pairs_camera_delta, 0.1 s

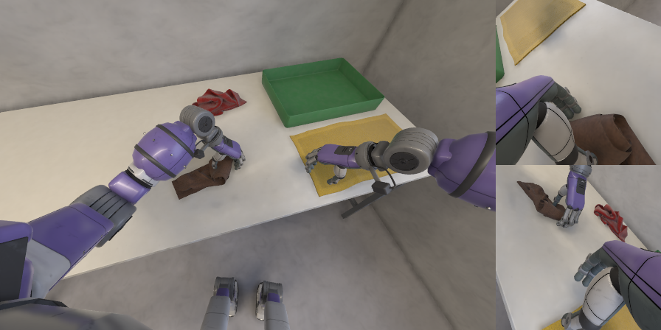R 217 29 528, 0 53 85, -76 -55 34, 51, tips 15 14 124, 21 80 125, 4 80 125, -12 80 121. L -78 4 634, -26 55 80, -95 0 -31, 63, tips 15 -8 124, 21 -86 125, 4 -86 125, -12 -86 122. Base. Head 5 58. Camera 565, 0 -53 -85

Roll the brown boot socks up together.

R: position x=+0 y=+0 z=+0 grip=-1 thumb thumb_x=+0 thumb_y=+0 thumb_z=+0 index index_x=+0 index_y=+0 index_z=+0 middle middle_x=+0 middle_y=+0 middle_z=+0 ring ring_x=+0 ring_y=+0 ring_z=+0 | L: position x=-2 y=+1 z=+0 rotation rx=+0.0 ry=+0.4 rz=-0.3 grip=-3 thumb thumb_x=+0 thumb_y=-3 thumb_z=+0 index index_x=+0 index_y=+4 index_z=+0 middle middle_x=+0 middle_y=+3 middle_z=+0 ring ring_x=+0 ring_y=+3 ring_z=+0 | base forward=+0 left=+0 turn_left=+0.0
